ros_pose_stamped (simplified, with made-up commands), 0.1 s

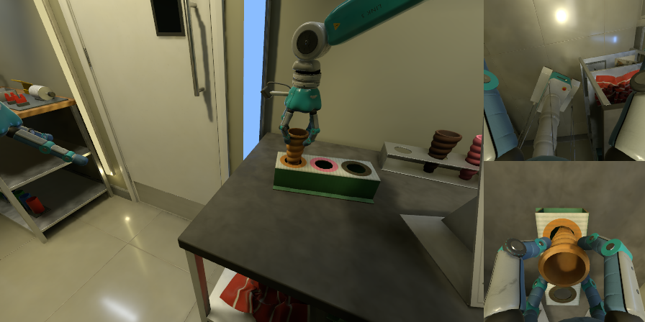R 504 -417 133, 1 1 -100, 3 -100 -1, 48, tips 0 -31 123, 31 0 123, 0 31 123, -31 0 123. L 566 130 166, 0 0 -100, 94 -34 0, 126, tips 0 105 99, 104 0 100, 0 -104 100, -104 0 101. Base. Head -30 32. Camera 154 -46 361, 73 -43 -52, -51 -86 0
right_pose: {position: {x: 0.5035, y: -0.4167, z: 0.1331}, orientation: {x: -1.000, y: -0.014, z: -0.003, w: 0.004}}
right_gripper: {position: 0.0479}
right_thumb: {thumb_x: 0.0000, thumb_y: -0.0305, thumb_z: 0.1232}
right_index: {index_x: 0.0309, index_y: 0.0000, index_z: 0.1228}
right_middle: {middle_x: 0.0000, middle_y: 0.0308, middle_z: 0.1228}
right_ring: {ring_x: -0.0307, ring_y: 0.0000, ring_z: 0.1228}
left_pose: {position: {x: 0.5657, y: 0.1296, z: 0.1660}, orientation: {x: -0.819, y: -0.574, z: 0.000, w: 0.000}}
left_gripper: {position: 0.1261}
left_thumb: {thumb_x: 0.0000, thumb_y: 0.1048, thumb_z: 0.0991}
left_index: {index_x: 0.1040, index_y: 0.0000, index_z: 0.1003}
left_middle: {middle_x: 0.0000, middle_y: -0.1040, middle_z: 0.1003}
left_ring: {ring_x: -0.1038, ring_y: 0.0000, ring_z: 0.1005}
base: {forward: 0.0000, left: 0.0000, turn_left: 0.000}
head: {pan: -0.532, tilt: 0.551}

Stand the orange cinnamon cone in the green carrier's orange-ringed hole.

right_pose: {position: {x: 0.5031, y: -0.4171, z: 0.1176}, orientation: {x: -1.000, y: -0.014, z: -0.004, w: 0.004}}
right_gripper: {position: 0.0334}
right_thumb: {thumb_x: 0.0000, thumb_y: -0.0251, thumb_z: 0.1217}
right_index: {index_x: 0.0245, index_y: 0.0000, index_z: 0.1212}
right_middle: {middle_x: 0.0000, middle_y: 0.0237, middle_z: 0.1207}
right_ring: {ring_x: -0.0243, ring_y: 0.0000, ring_z: 0.1207}
left_pose: {position: {x: 0.5653, y: 0.1296, z: 0.1660}, orientation: {x: -0.819, y: -0.574, z: 0.000, w: 0.000}}
left_thumb: {thumb_x: 0.0000, thumb_y: 0.1048, thumb_z: 0.0990}
left_index: {index_x: 0.1056, index_y: 0.0000, index_z: 0.0988}
left_middle: {middle_x: 0.0000, middle_y: -0.1056, middle_z: 0.0988}
left_ring: {ring_x: -0.1043, ring_y: 0.0000, ring_z: 0.0995}
head: {pan: -0.530, tilt: 0.550}
